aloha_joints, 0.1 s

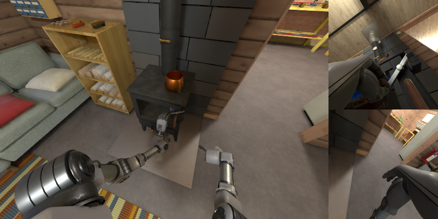R joints 56 -22 5 140 33 -137, 633 78 508, 0 0 -100, 100 0 0, 96, tips 15 -12 123, 26 105 124, 5 106 125, -16 106 122, -40 102 103. L joints 4 11 66 43 59 -25, 532 468 624, 86 50 -11, -2 -17 -99, 14, tips 12 -29 124, 21 -58 124, 5 -58 125, -12 -56 122, -30 -57 109. Torso joints 459. Base. Camera 204 62 1328, 37 52 -77, 82 -58 0
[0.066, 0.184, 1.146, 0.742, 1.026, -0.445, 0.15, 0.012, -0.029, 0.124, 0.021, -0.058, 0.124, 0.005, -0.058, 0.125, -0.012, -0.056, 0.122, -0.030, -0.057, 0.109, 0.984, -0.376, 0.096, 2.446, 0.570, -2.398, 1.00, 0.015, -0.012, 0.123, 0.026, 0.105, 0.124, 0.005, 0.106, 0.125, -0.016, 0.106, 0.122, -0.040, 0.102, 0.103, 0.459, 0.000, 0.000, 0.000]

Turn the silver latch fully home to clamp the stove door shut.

[0.009, 0.224, 1.265, 0.730, 0.944, -0.572, 0.00, 0.021, -0.073, 0.101, 0.020, -0.040, 0.116, 0.005, -0.049, 0.120, -0.012, -0.056, 0.122, -0.030, -0.057, 0.109, 0.969, -0.376, 0.122, 2.453, 0.579, -2.413, 1.00, 0.015, -0.012, 0.123, 0.026, 0.105, 0.124, 0.005, 0.106, 0.125, -0.016, 0.106, 0.122, -0.040, 0.102, 0.103, 0.459, 0.000, 0.000, 0.000]
